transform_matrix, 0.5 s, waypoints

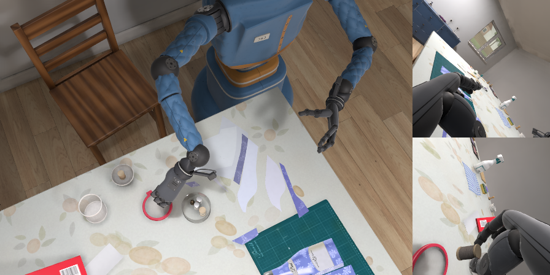R 600 -679 157, -32 -40 -86, 60 -79 14, 9, tips 17 27 123, 25 62 125, 6 44 69, -13 41 61. L 631 -123 203, -4 -100 0, -100 4 0, 96, tips 17 21 117, 30 -111 121, 6 -116 119, -19 -116 116. Camera 1107 -733 1640, -39 17 -91, 45 90 -2
right matrix: 0.733 0.601 -0.317 0.600 0.472 -0.786 -0.399 -0.679 -0.489 0.143 -0.860 0.157; gripper: 0.009; thumb: 0.017 0.027 0.123; index: 0.025 0.062 0.125; middle: 0.006 0.044 0.069; ring: -0.013 0.041 0.061
left matrix: -0.002 -0.999 -0.038 0.631 -0.001 0.038 -0.999 -0.123 1.000 -0.002 -0.001 0.203; gripper: 0.096; thumb: 0.017 0.021 0.117; index: 0.030 -0.111 0.121; middle: 0.006 -0.116 0.119; ring: -0.019 -0.116 0.116

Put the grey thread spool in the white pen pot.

right matrix: 0.755 0.593 -0.282 0.553 0.445 -0.778 -0.445 -0.788 -0.483 0.210 -0.850 0.165; gripper: 0.000; thumb: 0.017 0.032 0.123; index: 0.024 0.056 0.123; middle: 0.006 0.044 0.068; ring: -0.013 0.041 0.060
left matrix: -0.002 -0.999 -0.038 0.632 -0.001 0.038 -0.999 -0.123 1.000 -0.002 -0.001 0.203; thumb: 0.017 0.022 0.116; index: 0.030 -0.115 0.118
